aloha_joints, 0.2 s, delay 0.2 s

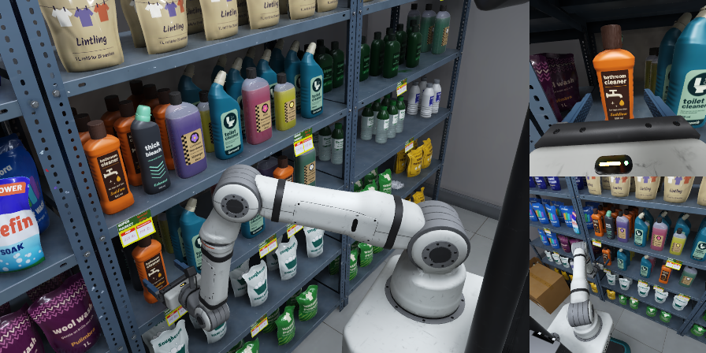R joints -28 72 98 36 -81 -6, 721 197 122, 99 -14 0, -14 -99 1, 94. Torso joints 592. Base. Camera -80 721 921, 54 -69 -49, -81 -58 -6
[-0.481, 1.250, 1.709, 0.632, -1.420, -0.113, 0.85, 0.592, 0.000, 0.000, 0.000]

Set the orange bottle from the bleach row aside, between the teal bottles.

[-0.431, 1.283, 1.571, 0.593, -1.327, -0.165, 0.85, 0.592, 0.000, 0.000, 0.000]
